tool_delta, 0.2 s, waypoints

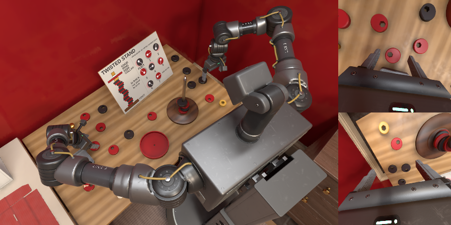R 234 1023 859, 0 100 0, -82 0 -57, 110. L -412 1139 506, 27 91 30, 74 0 -67, 76. Base. Camera 1210, -1 86 51, 100 1 0

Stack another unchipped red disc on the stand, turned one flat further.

R500500500 L500500502500500500500 B500500500
